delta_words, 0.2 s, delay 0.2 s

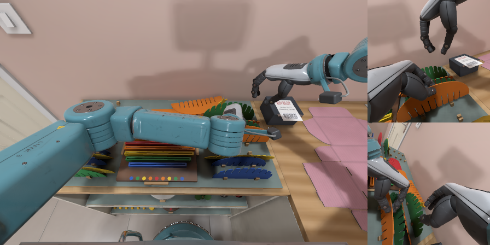R 240 311 340, -9 99 11, -63 -14 77, 24, tips 15 28 124, 21 66 125, 4 66 125. L 189 392 289, 50 86 13, 4 12 -99, 0, tips 16 -39 124, 22 -51 126, 3 -52 125. Base. Head 0 52. Camera 526, 0 79 61, 100 0 0

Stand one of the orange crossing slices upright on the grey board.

R right 0 open 1t500500500i500500500m500499500 L down 9t501491497i499508497m500503499 E499500
